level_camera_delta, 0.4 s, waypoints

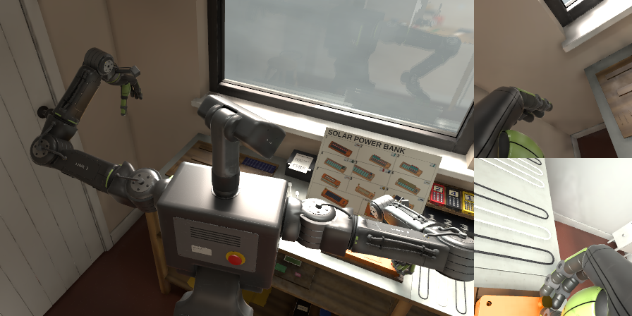R 549 958 665, 2 100 -2, 60 -3 -80, 6, tips 14 36 124, 24 60 126, 6 54 125, -10 43 56, -22 42 51. L -354 612 1073, 0 100 0, -24 0 -97, 96, tips 15 12 123, 21 -106 124, 4 -106 125, -13 -107 122, -28 -104 102. Base. Camera 1006, 2 62 79, 100 -3 0

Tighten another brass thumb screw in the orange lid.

R501500502499513500494t503511497i498492498m500498499r500500500l501499501 B500500500
